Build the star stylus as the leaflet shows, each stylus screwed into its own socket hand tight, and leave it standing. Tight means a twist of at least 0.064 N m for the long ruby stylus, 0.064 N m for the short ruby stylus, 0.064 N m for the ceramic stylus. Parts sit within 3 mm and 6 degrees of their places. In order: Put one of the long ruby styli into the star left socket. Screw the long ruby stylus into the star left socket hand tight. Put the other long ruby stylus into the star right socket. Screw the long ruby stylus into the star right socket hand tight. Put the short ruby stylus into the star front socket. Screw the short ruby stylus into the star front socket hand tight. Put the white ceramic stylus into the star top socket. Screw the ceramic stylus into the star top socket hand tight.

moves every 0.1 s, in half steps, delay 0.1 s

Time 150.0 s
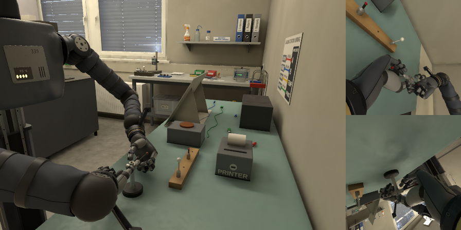C517 R471578374535501594432569525024t515527624i524566625m506567626r490540566l478540559e395533325 L476579389473500404418447523024t515473624i523434626m507434625r490460566l478460559e447560518

R496500500500506500500t500505500i500495500m500494500 L502498499502520499500t500495500i500506500m500505500
L503498501502510499500
Rt500505500i500495500m500494500 L500500500500504500500t500495500i500506500m500505500
Rt500505500i500494500m500494500 Lt500496500i500506500m500506500
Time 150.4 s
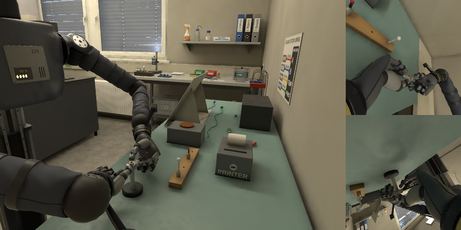C517 R470578373538501592433569527015t515531624i524562626m506562626r490540566l478540559e392533323 L476579389462500407421447532016t515469624i523439626m507438626r490460566l479461560e458549517

Rt500504500i500495500m500494500 Lt500496500i500506500m500505500
Rt500504500i500494500m500494500 L500500500t500496500i500506500m500506500
Rt500505500i499499500m500494500 Lt500496500i500507499m500500499
Rt500503499i499498499m500498499 Lt500497499i500503499m500502499
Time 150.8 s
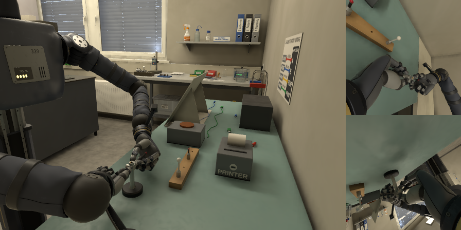C517 R470578374538501592433569527007t515535625i524557626m506556626r490540566l478540559e392533323 L476579389462500408421447532007t515466625i524445626m507443626r490460566l479461560e458548517

Rt501508497i499495498m500497497r500500499l501500499 Lt501491497i499504498m499505498r500499498l500499498
Rt501511496i499493498m500496497r500500497l501500497 Lt501489496i499504498m499507497r500500497l500500497
Ri499494498 Lt501491497m499506497l501500497
Ri498494498r500500497 Lt501490497i499505498m500506497r500500497l501500497
Ri498493498r500500497l500500498 Lm500506498r500500497
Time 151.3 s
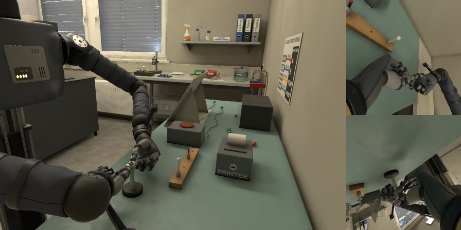C517 R470578374538501592433569527004t515536624i524557626m506554625r490540563l479540557e393533323 L476578389462500408421447532004t515464624i524446625m506443625r490460563l479461557e458548517

Rt501511497l500501498 Lr500500497l500500498
Rr500500497l501501498 Lr500500497l500500498
R500498500t501511496m499496498r500500497l500501498 L500498500
R500496500500498500500t501512496i499493497l500501498 L498496501500498500500i499504499r500499497l500499498
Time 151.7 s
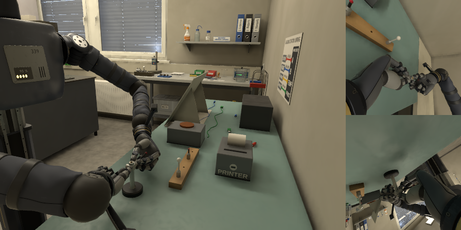C517 R470578374538501592433569527004t515536624i524557626m506554625r490540560l479540554e393533323 L476578389462500408421447532004t515464624i524447625m506443626r491460560l479461554e458548517

R504494500500494500500m500495498r499501498l500500498 L498494501500494500500
R506496499500490500500 L498494501500490500500
R506498499500488500500i498492497r500501498l500501498 L497496502500488500500r499499499l500499499
R509498500500488500500r500501499 L497498502500488500500
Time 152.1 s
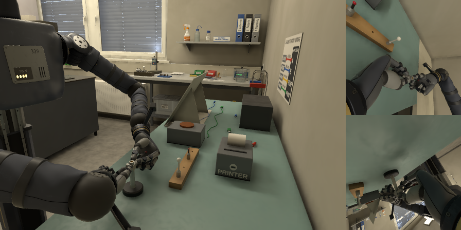C517 R471578373534501594432569524003t515537624i525557626m506554625r490541558l479541552e395533325 L476578389466500406420447529004t515464624i524447625m506443626r491459557l479460552e455552518

R509498500500488500500 L498498501500488500500
R509500500500488500500r500502499 L498500501498488501500m500507497r500499499l500499499
R509500500500488500500 L497500502498488501500t501489496i498505498
R507500501500490500500 L497500502500490500500t501490497i499504498r500499499
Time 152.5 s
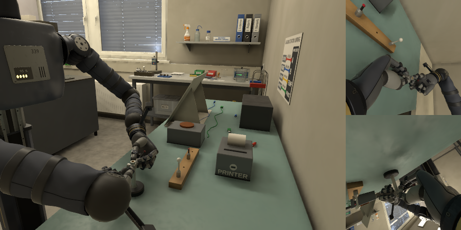C517 R472578373525500597430569518003t516537624i525557626m507554625r490542556l478542551e402532331 L476578389475500403418447521004t515464624i524447625m506443626r490458557l478459552e447559518

R503502501 L498502501t501489496i499505498r500499499
R500504500 L500504500t501490497i499504499
R500504500 L500506500t501491497
L498506501
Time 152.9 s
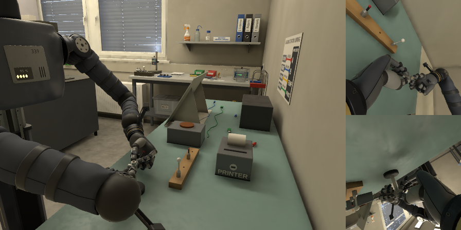C517 R473578374521500598429569515003t516537624i525557626m507554625r490543556l478542551e406532335 L476578389479500402417447518003t515464624i524447625m506443626r490457556l478458551e443563517

L498506501t501490497i499504498
L500506500500498500500t501489496i498505497m499507496
Rt500509497i498493498m499497499 Lt501487496i498506497m499508496
Lt501486495
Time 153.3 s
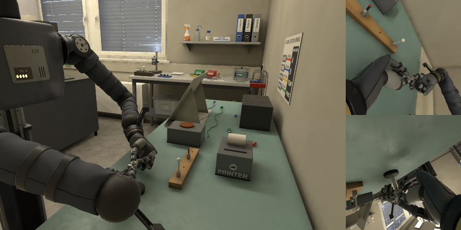C517 R473578374521500598429569515003t515537624i525557626m507554625r490543556l478542551e406532335 L476579389480500402417447518004t515464624i524447625m506444625r490457556l478458551e443564517

R502500499499500498500t500506498i499495498m500498499
R502500499498496492500t500502500i500499500m501500500
R502500499495494480500t501499500i500501500m501501500
R502500499489496456500t501498500i500503500m500503500
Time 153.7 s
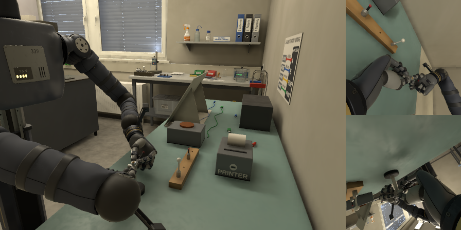C517 R473578373520501598431571513004t515536624i525557626m506554625r490543556l478542551e406532335 L476578389480499402417447517003t515464624i523447625m506444625r490457556l478458551e442564517

R502500499485500433500t500498500i500503500m500503500
R499500498484500417500e415500431
R499500498481498401500i500501500m500502500
R497500499478498391500t500501500
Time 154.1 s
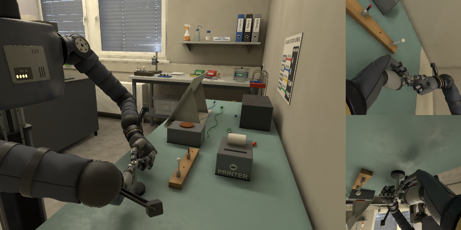C517 R473578373518501598471596504010t516534625i525560626m506557625r490543556l478542551e394532323 L476579389480499402417447517003t515464624i523447625m506444625r490457556l478458551e442564517

R497498499478500386500m500502500r500499501l500500501e400540469
R499500498480500390500m500502500r500499502l500499501
R500500500480500399500m500502500
R500502500482500407500t499504500i499498500m500499500r500498509l501497508
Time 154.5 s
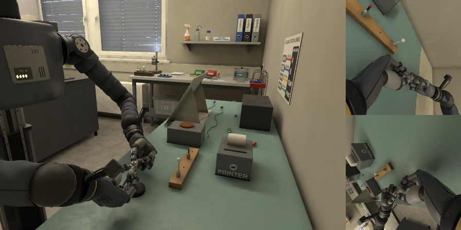C517 R473578374517501599552585490010t516534625i525561626m506559625r490542557l478542551e373540316 L476578389480500402417447517003t515464624i523447625m506444625r490457556l478458551e442564517

R500502500485500417500t499506500m500499500
R500502500487502432500m500499500 Lt500486495i499505498
R500502500494502464500t500504500
R500500500502502499500t501505498i499495498m500497498e501496497
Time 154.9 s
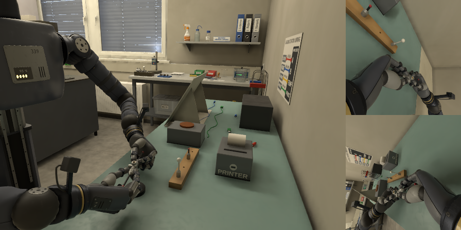C517 R473578374518502598591537483007t515538625i524560626m506559626r490540565l479539559e363557325 L476579389480500402417447517003t515464624i524447625m506444625r490457556l478458551e442564517

R501500502508500539500t501510496i499492497m500494497r500500498l500501498
R500500500515500572500r500500497l501500497
R502500499520500592500l501500497
R502500499519500604500i499495499r500500497l501500498
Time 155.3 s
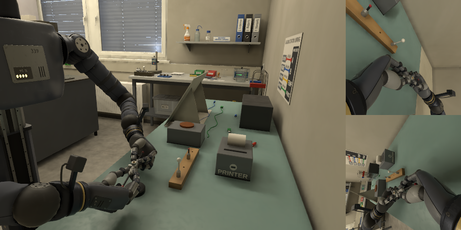C517 R473578374518501598580559485004t514539624i524558625m506559625r490540564l479539557e366549319 L476579389480500402417447517003t515464624i524447625m506444625r490457556l478458551e442564517

R501500497520502610500t502510496r500500497l500500498
R501502497521502615500t503512496i498494499m499494498l500500498
R502502499522500614500t503514495i498494498m499493498r499500497l500500498e601456533
R501502497522500609500t503515495l500501498
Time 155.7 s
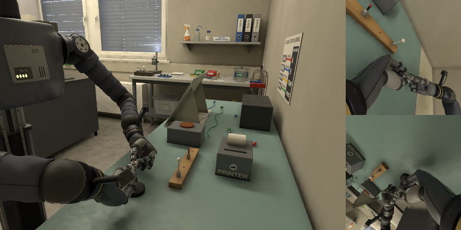C517 R473578374519500598511599497004t514538624i524557626m506558625r491540561l479539555e383534317 L476578389480499402417447517003t515464624i524447625m506444625r490457556l478458551e442564517

R502502499520498601500m500495498r500501497l500501498
R500502500517498584500r500501498l500501498
R500500500512500562500t502510497i499496499m500497499l500500499
R498500501506500527500t500502500i500499500m500499500r500499501l500500501
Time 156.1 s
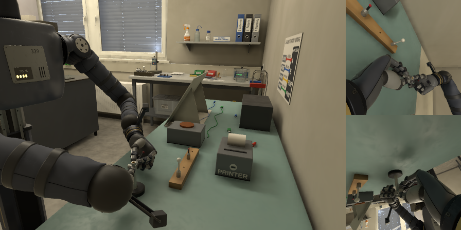C517 R473578373518501598440580510004t514538624i524557626m506557625r490541558l479540552e404531331 L476579389480499402417447517003t515464624i524447625m506444625r490457556l478458551e442564517

R497502499499498489500t500499500i500501500m500501500
R497502499491498452500t500497500i500502500m500502500
R498500501487500427500i500503500m500503500e423494424
R498500501483500409500m500502500
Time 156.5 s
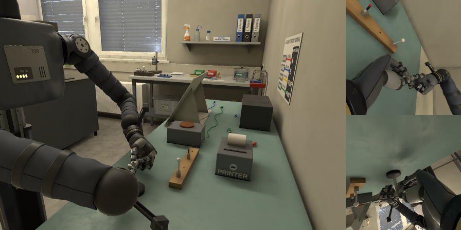C517 R473578373518502598443582509008t514536625i524559626m506558625r490540559l478540553e402531330 L476579389480499402417447518003t515464624i524447625m506444625r490457556l478458551e442564517

R500500500480498394500i500501500
R500498500478498386500m500499500
R498498501477500385500e402542472
R497500499480500390500
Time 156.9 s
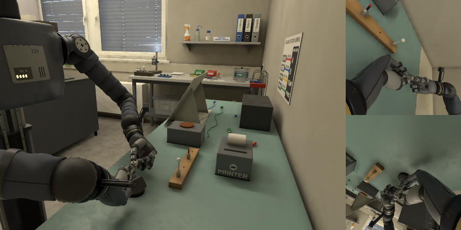C517 R473578374517501598516599496011t514535625i524561626m506560625r490540559l478540553e382534317 L476579389480499402417447518003t515464624i524447625m506444625r490457556l478458551e442564517

R499500498480500399500
R500500500482502407500t501506500i500493500m500495500r500500508l501499507
R501500502485500419500
R500502500488502438500t501506500i500492500m500500499 Lt499486495
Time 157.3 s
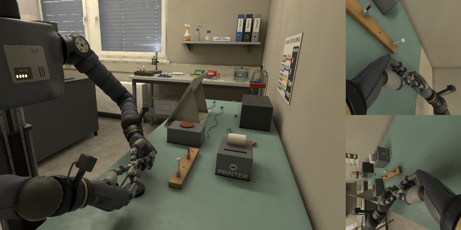C517 R473578374517501598580558485009t514536625i524560626m506559626r490540560l479540554e366549319 L476578389480499402417447517003t515464624i524447625m506444625r490457556l478458551e442564517

R500502500t500505498i499497498m500497498r500501501l500500501
R500500500504500507500t500510496i498495497m500495497r500501498l500500499e504490491
R501500502510500547500t500514494i498494496m500492497r500500497l500500497e523442455
R503500501515500576500t500512496i499495498m500493498r500500497
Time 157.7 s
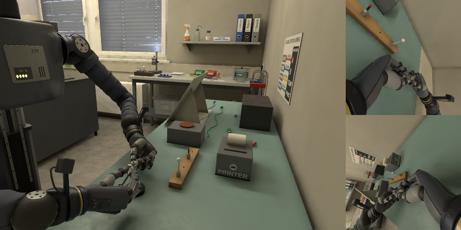C517 R473578374518501598591537483004t515537625i524555626m506558625r490540566l479539559e363557324 L476578389480499402417447517003t515464624i524447625m506444625r490457556l478458551e442564517

R502500499519502595500r500500497l501500497
R502500499520502606500t502511497r500500497
R502502499520502610500t502513495i498494498m500492496r500500497l501501498
R502502499522500614500t502514495m499491496r500500497l500500498e596448520
